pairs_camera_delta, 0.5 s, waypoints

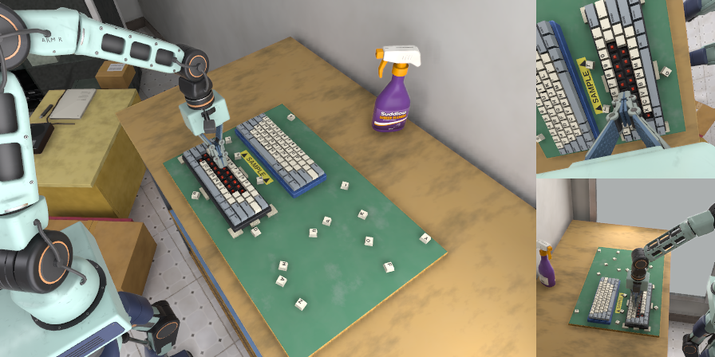R -124 -49 990, 15 69 71, -83 48 -29, 0. Base. Camera 1754, -8 -63 -77

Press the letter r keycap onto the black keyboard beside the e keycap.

position x=+0 y=-3 z=-3 rotation rx=-1.0 ry=-0.1 rz=+0.2 grip=+24 | base forward=+0 left=+0 turn_left=+0.0
